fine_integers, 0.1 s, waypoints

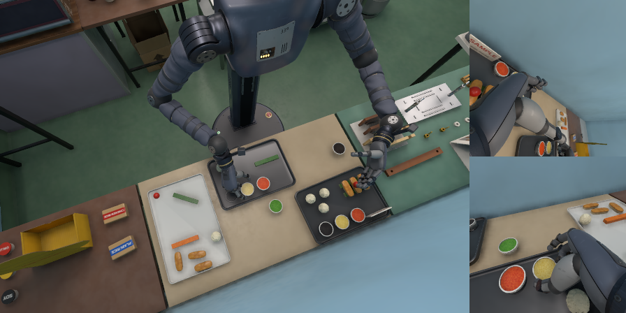R 461 -220 60, 36 53 -77, 83 -56 0, 42, tips 15 7 124, 15 86 125, 7 43 69, -10 41 61, -22 40 54. L 570 152 222, 4 -99 9, -93 0 36, 96, tips 15 12 123, 21 -106 124, 4 -106 125, -13 -107 122, -28 -104 102. Base. Camera 620 -319 1041, -29 10 -95, 36 93 -1
46104,-21993,5993,-23764,-12629,-8613,4234,1502,721,12421,1491,8581,12550,662,4329,6922,-958,4069,6084,-2161,4015,5432,57002,15199,22200,13047,-8531,9926,9600,1503,1198,12309,2112,-10565,12424,395,-10619,12530,-1256,-10689,12155,-2814,-10438,10222,0,0,0

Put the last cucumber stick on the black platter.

46112,-21991,5994,-23872,-12437,-8635,4194,1501,808,12420,1495,8612,12549,662,4329,7422,-967,4064,6489,-2136,3952,5814,57002,15205,22200,13052,-8534,9926,9600,1502,1195,12310,2112,-10563,12425,395,-10616,12531,-1257,-10692,12153,-2815,-10437,10222,0,0,1
